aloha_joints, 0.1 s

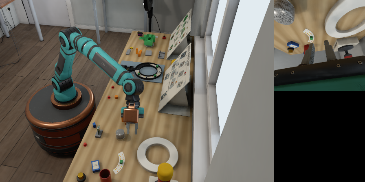R joints 55 26 74 -32 57 59, 520 -832 113, -13 -59 -80, 98 -21 0, 28. Camera 426 -1578 1029, 12 75 -65, 99 -16 0
[0.963, 0.457, 1.299, -0.553, 0.987, 1.033, 0.25]

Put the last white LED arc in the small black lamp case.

[1.023, 0.531, 1.218, -0.563, 0.990, 1.046, 0.25]
